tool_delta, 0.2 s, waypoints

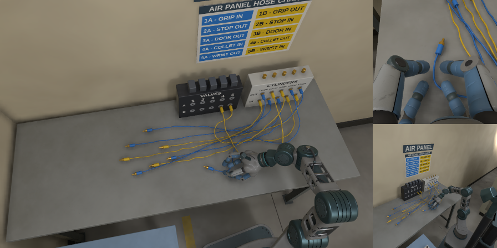R 191 1190 387, -73 68 0, 48 51 71, 36, tips 0 -26 157, 25 0 158, 0 30 159, -30 0 159. Base. Camera 1226, 0 89 45, 100 -1 0

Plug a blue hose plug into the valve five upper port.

R522478502500500500498t500500500i500500500m500497499r502500499 B500500500
